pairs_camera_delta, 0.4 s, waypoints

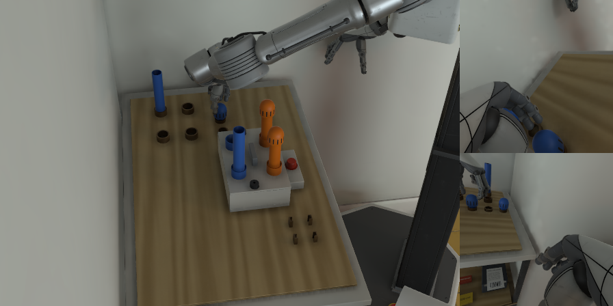R 378 -287 2051, -16 89 43, -87 -34 36, 104, tips 9 -10 133, 25 112 135, 7 113 135, -11 113 131. L -31 -153 1944, 1 74 67, -31 64 -70, 52, tips 13 -16 134, 26 -85 135, 7 -85 135, -11 -43 71. Base. Camera 2079, -1 -74 -68

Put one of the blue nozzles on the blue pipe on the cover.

R: position x=+0 y=+0 z=+0 rotation rx=-0.1 ry=+0.0 rz=+0.0 thumb thumb_x=+0 thumb_y=+0 thumb_z=+0 index index_x=+0 index_y=+0 index_z=+0 middle middle_x=+0 middle_y=+0 middle_z=+0 ring ring_x=+0 ring_y=+0 ring_z=+0 | L: position x=+0 y=+18 z=+16 rotation rx=+0.0 ry=-0.1 rz=+0.1 grip=-12 thumb thumb_x=+1 thumb_y=-6 thumb_z=+0 index index_x=+0 index_y=+8 index_z=+0 middle middle_x=+0 middle_y=+6 middle_z=+0 ring ring_x=+0 ring_y=+0 ring_z=-1 | base forward=+0 left=+0 turn_left=+0.0
